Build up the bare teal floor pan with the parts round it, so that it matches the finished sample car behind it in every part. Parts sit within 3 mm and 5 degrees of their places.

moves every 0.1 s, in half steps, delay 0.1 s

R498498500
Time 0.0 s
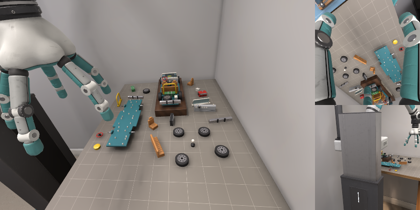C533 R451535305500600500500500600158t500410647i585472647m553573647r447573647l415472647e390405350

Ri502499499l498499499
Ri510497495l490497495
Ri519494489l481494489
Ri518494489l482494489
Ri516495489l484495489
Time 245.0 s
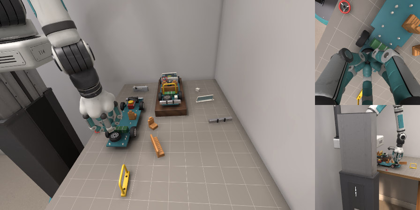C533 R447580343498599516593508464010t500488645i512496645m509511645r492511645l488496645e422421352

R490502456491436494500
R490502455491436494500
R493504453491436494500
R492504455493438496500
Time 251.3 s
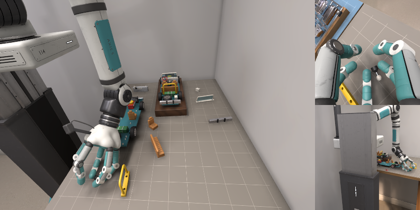C533 R441594306468564430527577558042t500470646i528491646m518522645r482522645l472491646e447453355

Rt500501500i499501500l501500500
Rt500501500i498501500m498501501r501501501l502500500
R498502501r501501500
Rt500501500
Rt500501500i499500500m498501500r501501500
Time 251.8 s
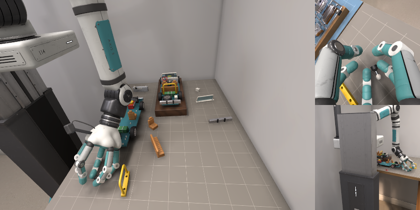C533 R441594306468564430527577558038t500472646i526492645m517520645r483520645l474491645e448453356

Rt500501500i499500500l501501500
Rt500501500r501501501
Rt500501500
Rt500501500i499500500l501500500
Rt500501500m498501500r501500500l501500500
Rt500501500i499501500l501500500
Ri499501500r502500500l501500500
Rt500501500l501500500
Ri499500500m499501501
Rt500501500i499500500l501500500
Ri499500500m499500500
Rt500501500i499500500m499500500r501500500
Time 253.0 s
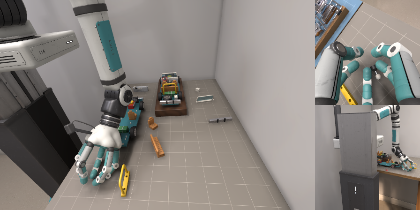C533 R441594306468564430527577558033t500475646i523493645m515519645r486519645l477492645e448454356

Ri499500500l501501500
Rt500501500m499500500r501500500
Ri499500500r501500500
Rt500501500m499500500l501500500
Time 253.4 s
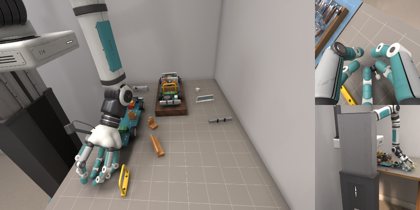C533 R441595306468564430527577558031t500476646i522493645m514518645r486519645l477493645e448454356

Rr501499500l501500500
Ri499501500l501500500
Rt500501500m499500500l501500500
hold
Ri499500500m499499500l501500500
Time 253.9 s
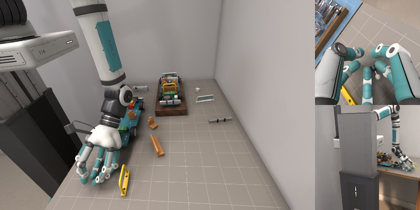C533 R441595306468564430527577558030t500477646i521493645m514518645r487518645l479493645e448454356

Rt500501500i499500500
Ri499500500r501499500
Rm499499500l501500500
Ri499500500m498499500
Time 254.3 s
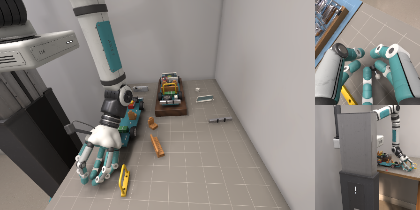C533 R441595306468564430527577558028t500478646i520493645m514518645r487518645l479493645e448454356

Rt500501500
Rr501499500l501501500
Ri499500500
R498498500t500501500r502499500l501501500
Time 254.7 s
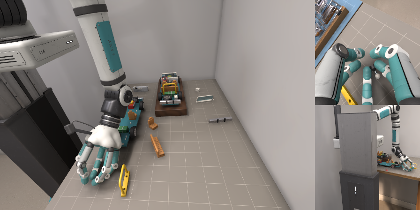C533 R441595306468564430527577558027t500479646i520493645m513517646r487517645l480493645e448454356

R498492500i499501500m498499500l501500500
R498486500i499501500l501500500
Rt500498501i502500502m500501501r500502501l498499502
Rr499502501
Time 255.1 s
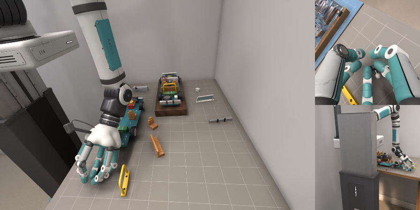C533 R441593306468564430527577558025t500479646i519494645m512516646r488516646l481494645e447452356

Ri502499501m501502501
Rl499500500
hold
hold
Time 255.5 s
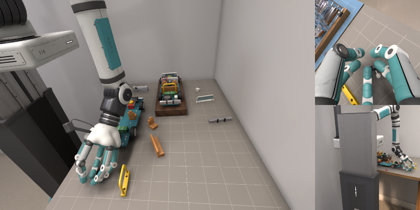C533 R441593306468564430527577558028t500478647i521493647m513518647r487518646l479493647e447452356

R497496497507498498500t500499500i502499500m501501500r499501500l498499500
R496496493514498495500t500495500i505498500m503504500r497504500l495498500
R496496493516498494500
R496498493514498493500
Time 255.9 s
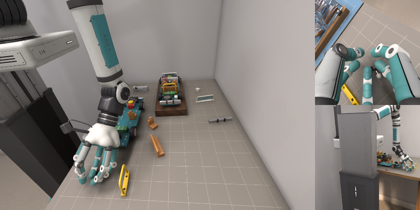C533 R441593306470568433528573562031t500476647i522493647m514519647r486519646l477493647e445450354

R497504495509498496500
R496508499
R498508501
R500504500
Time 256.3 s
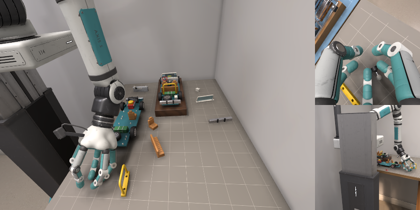C533 R440594305472573438529568567038t500473647i526491647m516522647r484522646l474492647e443448351

R500502500
hold
hold
Rt500504500i497501500m498498500r502498500l503501500
Rt500502499i498501499m499499499r501499499l502501499
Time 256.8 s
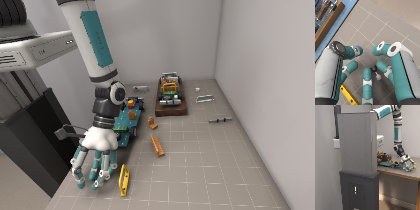C533 R440595305472573438529568567038t500473647i526491647m516521646r484521646l474491647e443448351

Rt500502499i498501499m498498499l502501499
Rt500501499i498501499r501499499l502501499
Rt500500501i500500501m500500501r499501501l500500501
Rt500502501i498501501m499499501r501498501l502501501
